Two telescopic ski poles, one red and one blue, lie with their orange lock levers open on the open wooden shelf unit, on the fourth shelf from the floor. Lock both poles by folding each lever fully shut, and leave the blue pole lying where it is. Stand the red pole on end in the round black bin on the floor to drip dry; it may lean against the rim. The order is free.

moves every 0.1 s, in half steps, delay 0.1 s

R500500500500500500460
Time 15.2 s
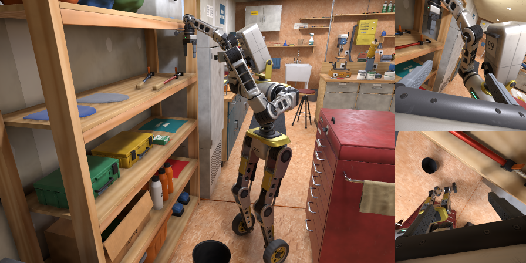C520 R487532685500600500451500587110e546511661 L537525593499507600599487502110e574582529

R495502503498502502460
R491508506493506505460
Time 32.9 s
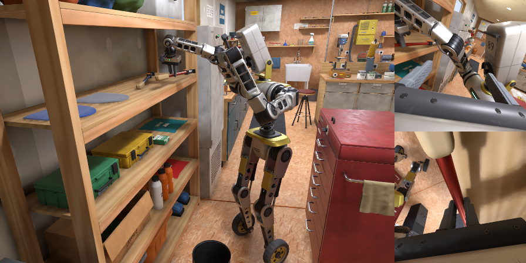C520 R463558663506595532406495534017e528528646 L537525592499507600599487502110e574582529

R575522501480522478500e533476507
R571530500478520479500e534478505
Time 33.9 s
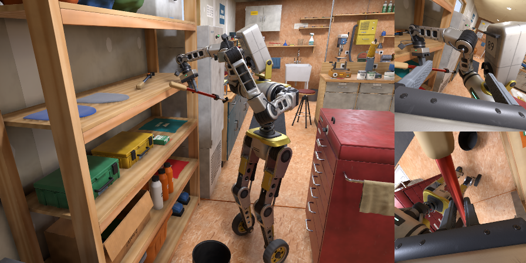C520 R496586659537590476423544547017e541520647 L537525592499507600599487502110e574582529

R519596477465500501500e455512513
R515596474465498503500e442520515
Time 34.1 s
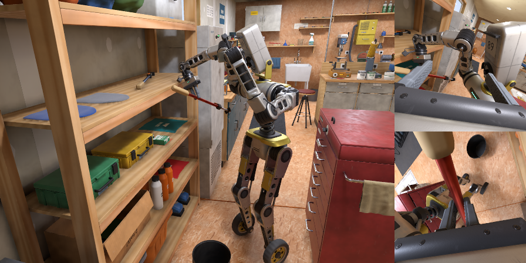C520 R499597657537585463424550541017e538520650 L538525593499507600599487502110e574582529

R510596471466498506500e432526525
R506596471468498508500e425542518
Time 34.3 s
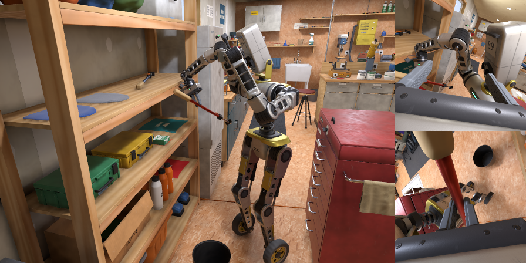C520 R501608654536580452422554532017e532522651 L538524593499507600599487502110e574582529

R502598470468498508500e422570493
R498598467469496510500e423594475
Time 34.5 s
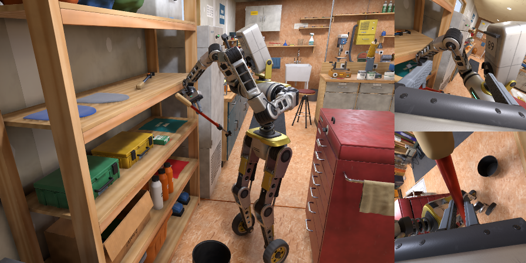C520 R501618651534574442420555525017e524526654 L537524593499507600599487502110e574582529

R493596464471496511500e433608466
R491594462471498511500e444618464
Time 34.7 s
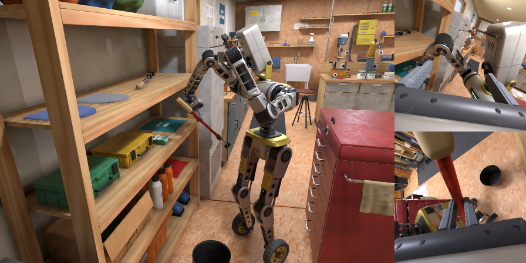C520 R501629647531568433418554517017e515536651 L537525592499507600599487502110e574582529

R490594459471498511500e458626465
R489592455473498513500e470622476
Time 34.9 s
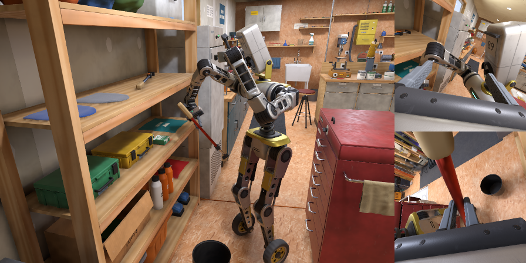C520 R500640643529561426415552510017e509549648 L537524593499507600599487502110e574582529

R487590451473500513500e481616484
R486588448473502511500e487612491
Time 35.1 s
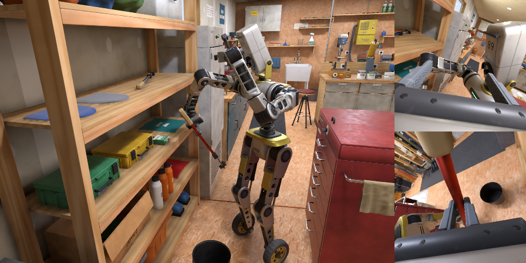C520 R499651638527555421413548504017e505562644 L537525592499507600599487502110e574582529

R482586445478502510500e502612488 Le502498498
R481584441480502508500e515612487
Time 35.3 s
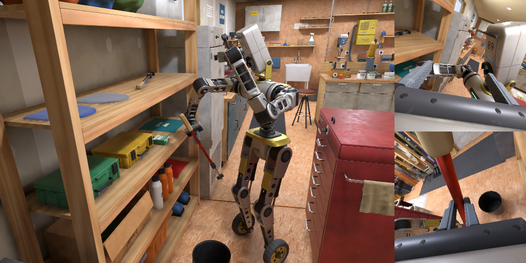C520 R497660632524547415410544499017e504575644 L537524593499507600599487502110e574582529

R480580435480504506500e520604492
R480574429481506504500e523594498
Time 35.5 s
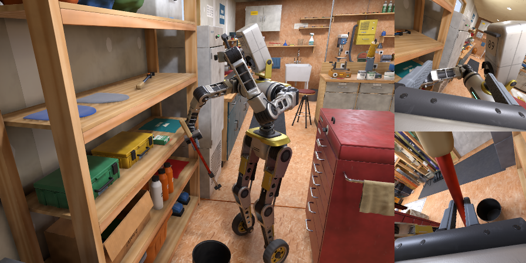C520 R495670626522541411409541496017e505587642 L537525593499507600599487502110e575582529

R477568422483508503500e526584501
R478562418486510499500e530578504
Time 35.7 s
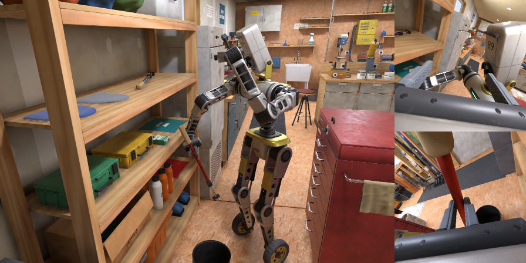C520 R493679619519534408408539495017e508598642 L537525592499507600599487502110e575582529

R477552410489512496500e529568506
R476542404489516492500e529558506
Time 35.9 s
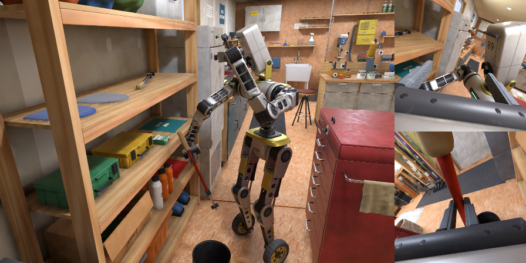C520 R491686610515528405408538496017e511607643 L537524592499507600599487502110e574582529

R478528396493518486500e528548502
R481516398496518481500e527538497
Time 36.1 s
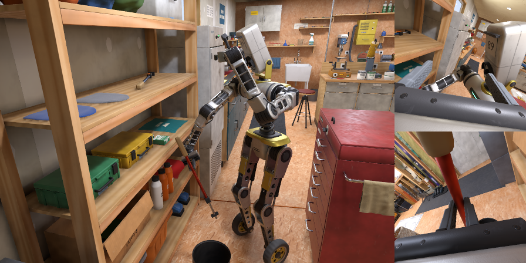C520 R488691600511524403409541500017e514614644 L537525593499507600599487502110e575582529

R485502420497514483500e522522494
R491496445498512487500
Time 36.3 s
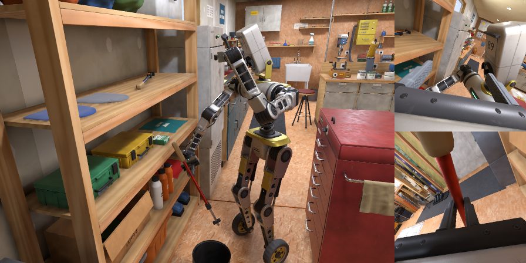C520 R486694589506521402412547505017e517618644 L537524592499507600599487502110e574582529

R493492454500510488500
R496492460500508490500
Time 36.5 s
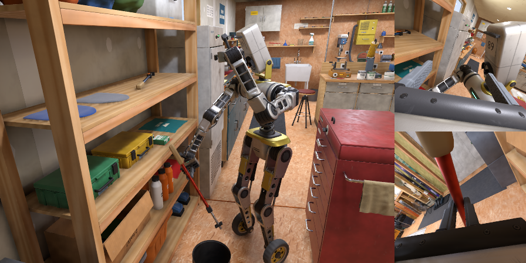C520 R485694583502521402415551509017e519619644 L537524593499507600599487502110e575582529

R496494477499504494500
hold
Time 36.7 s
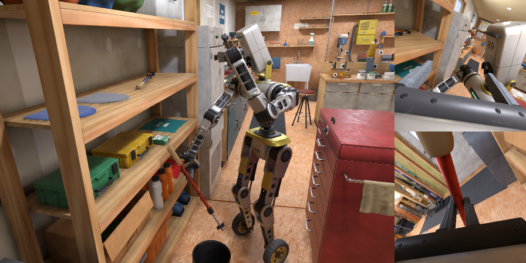C520 R485693579500521402417555512017e520619643 L537525592499507600599487502110e575582529

hold
hold
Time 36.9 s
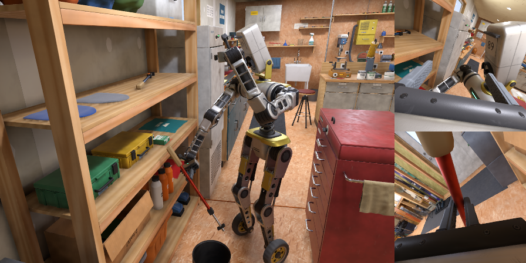C520 R485693578500521402418555512017e520619643 L537525592499507600599487502110e575582529

hold
R500502500498500500500 L500504500
R500508500e502512500 L500510500e500510502
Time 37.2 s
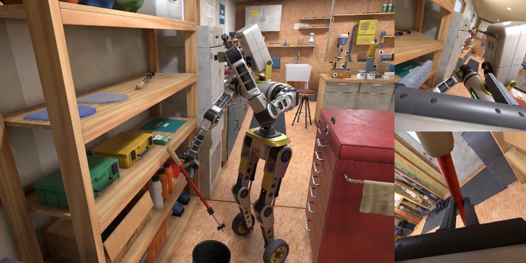C520 R485693578500521402418555512017e520619643 L537525592499507600599487502110e575582529

R500516500e501518496 L500516500e498518502
R500522500e501522496 L500522500e498524502
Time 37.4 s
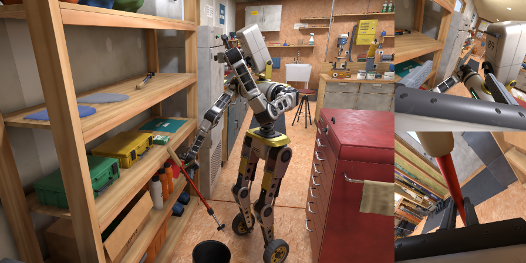C520 R485694578500520402418555512017e520621643 L537526592499507600599487502110e575583529

R500526500e500528498 L500528500e500528500
R500534500e500534500 L500534500e500534500
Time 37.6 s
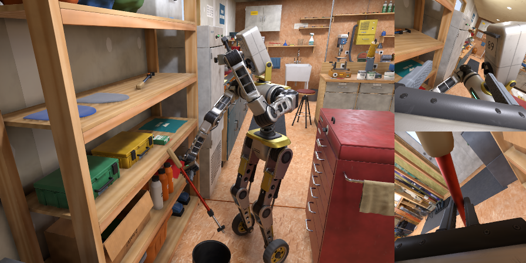C520 R485696578500520402418555512017e520623643 L537528592499507600599487502110e574586529

R500540498e500540500 L500540500e500540500
R500546500e501546504 L500546500e500546500
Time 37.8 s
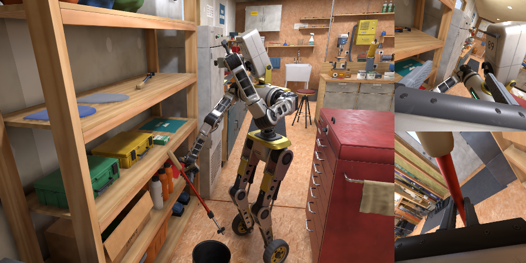C520 R485700578500520402418555512017e520627643 L537532592499507600599487502110e574590529

R500550500e502554511 L502552500e502550498
R500550500e502554511 L502550500e502550498
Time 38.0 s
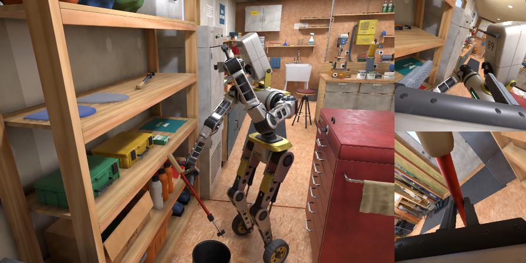C520 R485705578500520402418555512017e520632643 L537537592499507600599487502110e574595529

R500546500e501548504 L500546500e502546500
R500544502e500544502 L500544502e500544500
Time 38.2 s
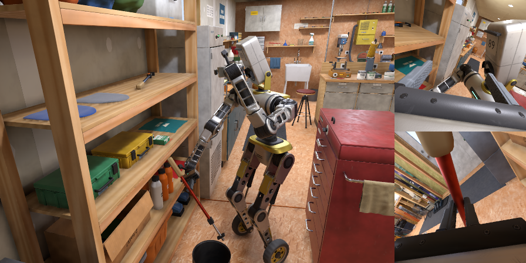C520 R485711577500520402418555512017e520639644 L538543592499507600599487502110e575601529

R500540500e500540500 L500542502e500542500
R500540500e500540500 L500542500e500540500
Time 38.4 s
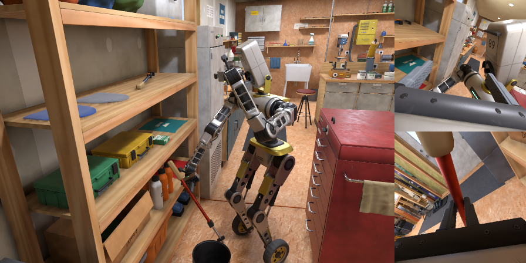C520 R485716578500520402418555512017e520644645 L537548592499507600599487502110e575605529

R500540500e500542500 L500542500e500542500
R500538500e498538498 L500540500e500540500
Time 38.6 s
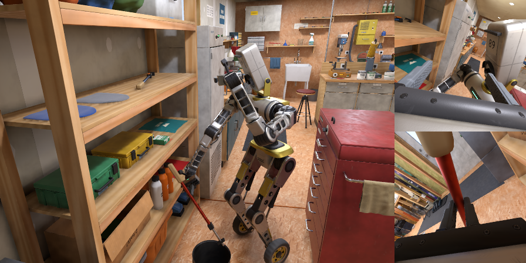C520 R485721578500520402418555512017e520648644 L537552593499507600599487502110e575610529

R500538500e500540498 L502540500e500540500
R500538500e500540498 L502540500e500540500
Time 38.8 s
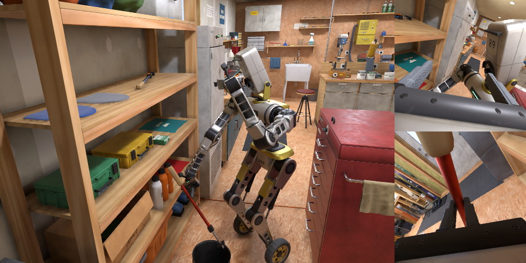C520 R485725578500520402418555512017e520653644 L537557593499507600599487502110e575615529

R500542500e500542502 L500542500e500542500
R500540500e498540500 L500540500e500540500
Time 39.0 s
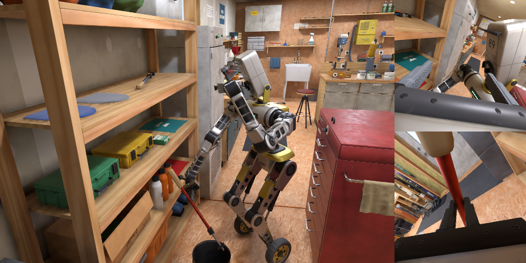C520 R485730578500520402418555512017e520657644 L538561593499507600599487502110e575619529

R500542500e500544500 L500542500e500542500
R500540500e500542498 L500542500e500542500
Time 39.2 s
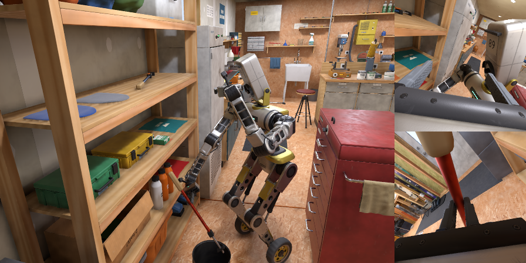C520 R485734578500520402418555512017e520662644 L537566593499507600599487502110e575624529

R500542500e500544500 L500544500e500544500
R500540500e500542500 L502542500e500542500
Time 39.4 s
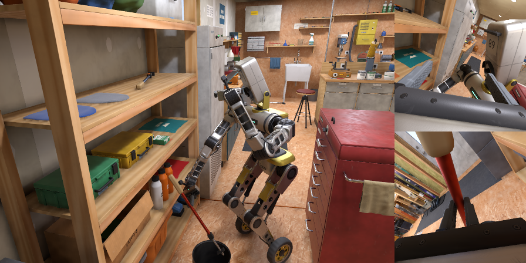C520 R485739578500520402418555512017e520667644 L537571593499507600599487502110e575628529

R500540500e500540500 L502540500e500540500
R500542500e500542502 L500542500e500542500
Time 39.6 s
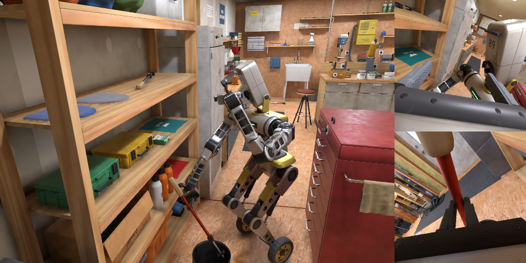C520 R485744578500520402418555512017e520671644 L537576593499507600599487502110e575633529

R500540500e500540500 L500542500e500542500
R500540502e500538498 L500540500e500540500
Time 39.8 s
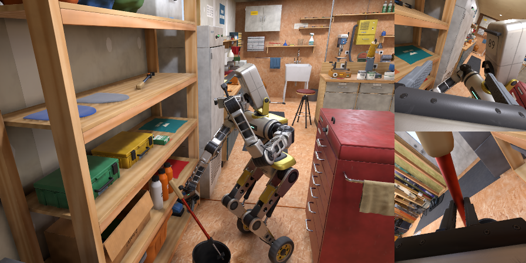C520 R485748577500520402418555512017e520676644 L538580593499507600599487502110e575638529

R500540500e500540498 L500540500e500540500
R500544500e500544500 L500544500e500544500
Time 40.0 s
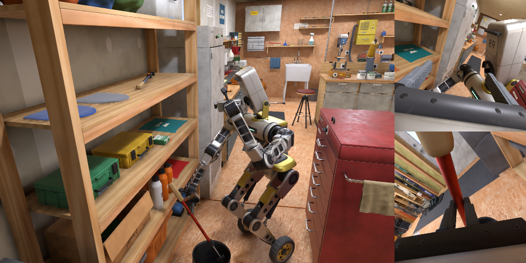C520 R485753578500520402418555512017e520680644 L538585593499507600599487502110e575642529

R500544500e500544500 L500544500e500544502
R500546500e501548504 L500546500e500546500
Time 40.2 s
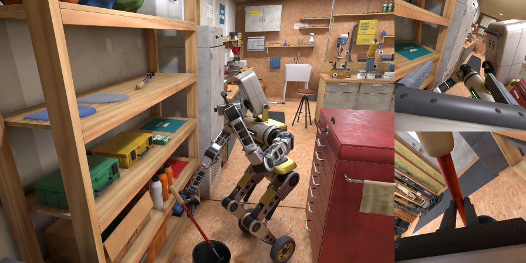C520 R485758578500520402418555512017e520685644 L537589592499507600599487502110e575647529

R500542500e500542500 L500542500e500542500
R500542500e500542500 L500544500e500544500
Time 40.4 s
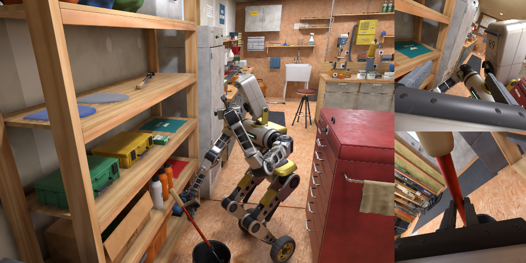C520 R485763578500520402418555512017e520690644 L537594592499507600599487502110e575652529

R500540498e500540498 L502542500e500544500
R500542500e500542500 L500542500e500544500
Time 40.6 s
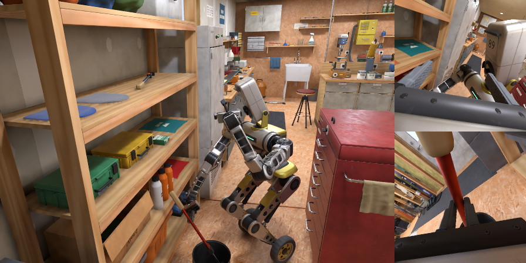C520 R485767578500520402418555512017e520695644 L537599592499507600599487502110e575657529

R500540500e500542500 L500542500e500542500
R500542502e500542500 L500542500e500542500
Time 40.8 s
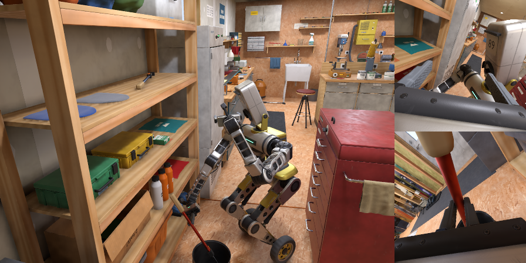C520 R485772577500520402418555512017e520700644 L537604592499507600599487502110e575661529

R500544502e500544502 L500546500e500546500
R500542500e500542500 L500544500e500544500
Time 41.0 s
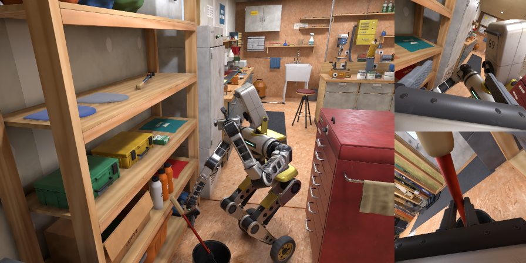C520 R485777578500520402418555512017e520704644 L537609592499507600599487502110e575666529

R500540500e500540498 L502542500e500542500
R500538498e500540498 L502540502e500540500
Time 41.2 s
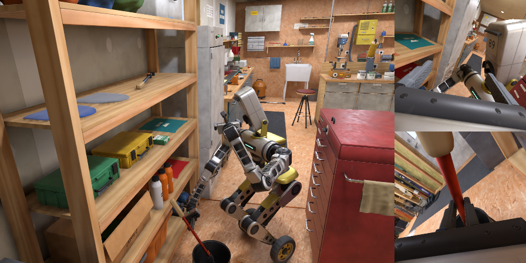C520 R485782578500520402418555512017e520709644 L537614592499507600599487502110e575671529

R500536500e499536496 L500536500e498538502
R500532500e498528491 L500532500e498534502
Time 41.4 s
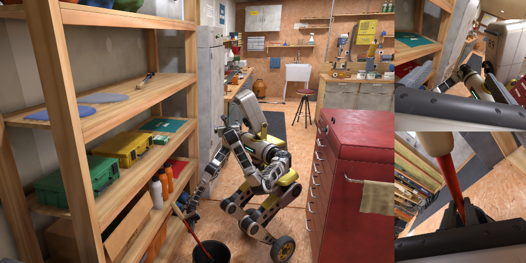C520 R485786578500520402418555512017e520714644 L538618593499507600599487502110e575676529

R500524500e498522491 L500526500e498526502
R500516500e499516496 L500518500e498520502
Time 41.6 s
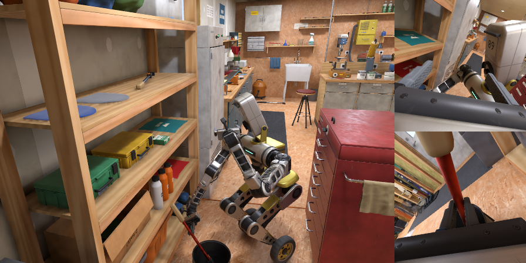C520 R485790578500521402418555512017e520717643 L538622592499507600599487502110e575679529

R500512500e500514500 L500512500
Re502508502
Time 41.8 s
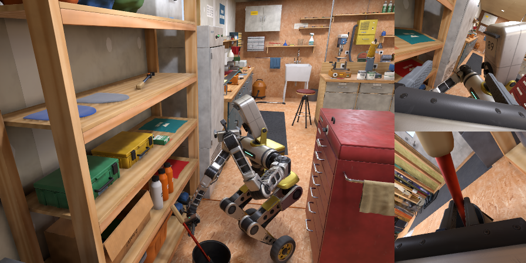C520 R484792578500520402418555512017e520719642 L538624592499507600599487502110e574682529

hold
hold
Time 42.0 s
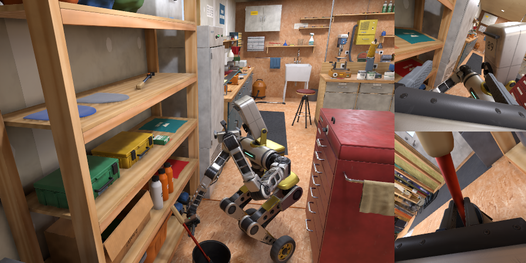C520 R484793578500520402418555512017e520720642 L537624592499507600599487502110e574682530

hold
L500502500
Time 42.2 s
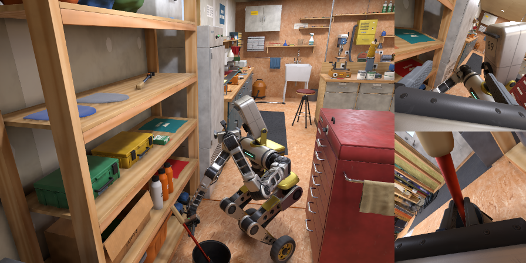C520 R485793578500520402418555512017e520720642 L537624592499507600599487502110e574682530

hold
R500508500e500508500 L500508500e502508498
R500522500e500522500 L500522500e502522498
R500532500e500532500 L500534500e500534500
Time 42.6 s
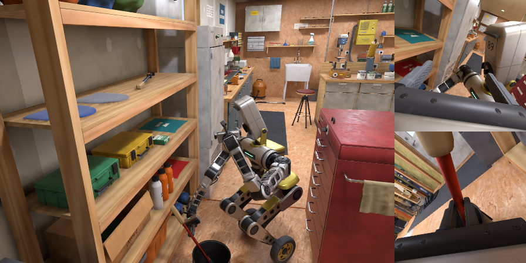C520 R485793578500520402418555512017e520720643 L537625593499507600599487502110e574683529

R500532500e500532500 L500534500e500534500
R500522500e500524500 L500524500e500524500
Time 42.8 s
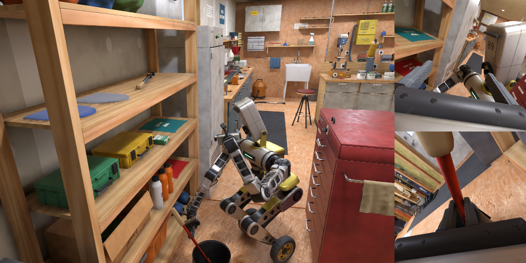C520 R485797578500520402418555512017e520724643 L537629592499507600599487502110e574687529

Le500510500
hold
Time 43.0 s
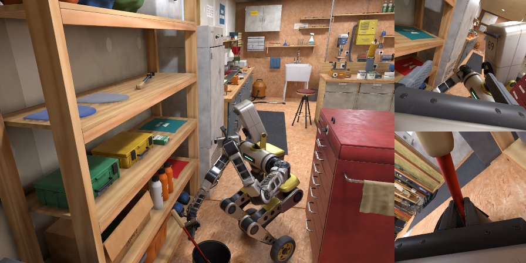C520 R485800578500520402418555512017e520727643 L537632592499507600599487502110e574690529

hold
hold
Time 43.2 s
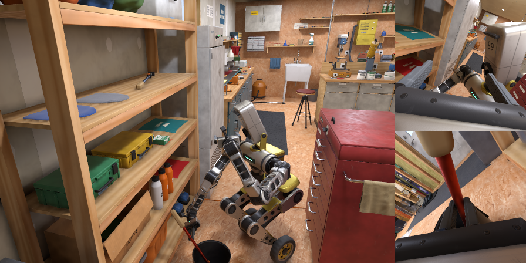C520 R484800578500520402418555512017e520727642 L537632592499507600599487502110e574690529

hold
R498514502
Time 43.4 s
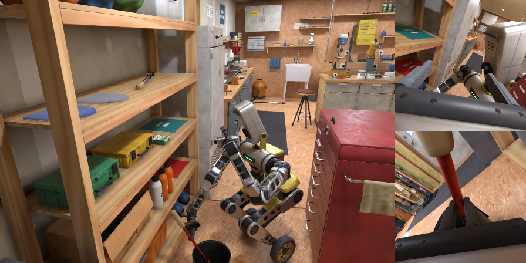C520 R485800578500520402418555512017e520727642 L537632592499507600599487502110e574690529

R496528501
R498528502
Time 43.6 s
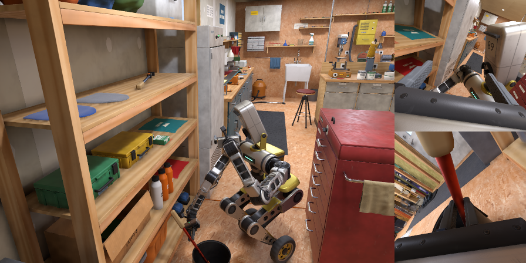C520 R484802578500520402418555512017e520729644 L537632592499507600599487502110e574690529

R500518500
R500510500
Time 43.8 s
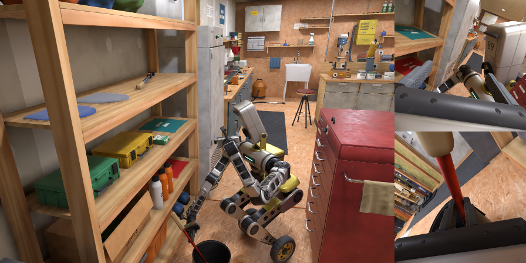C520 R484805578500520402418555512017e521734649 L537632592499507600599487502110e574690529

hold
hold
